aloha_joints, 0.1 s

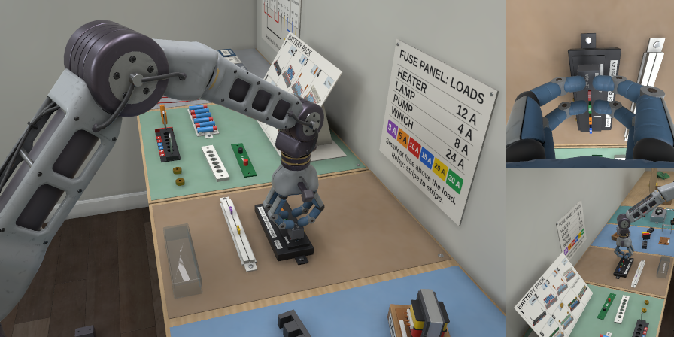R joints 37 38 85 0 57 -156, 808 -378 59, 0 0 -100, -49 87 -1, 8, tips 18 -12 130, 18 11 130, -18 12 130, -18 -11 130. Torso joints 342. Base. Camera 13 -491 681, 83 21 -52, 24 -97 -1
[0.644, 0.658, 1.489, 0.000, 0.988, -2.726, 0.06, 0.018, -0.012, 0.130, 0.018, 0.011, 0.130, -0.018, 0.012, 0.130, -0.018, -0.011, 0.130, 0.342, 0.000, 0.000, 0.000]

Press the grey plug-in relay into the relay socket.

[0.644, 0.668, 1.496, 0.001, 0.971, -2.726, 0.07, 0.018, -0.012, 0.130, 0.018, 0.013, 0.131, -0.018, 0.013, 0.131, -0.018, -0.012, 0.131, 0.342, 0.000, 0.000, 0.000]
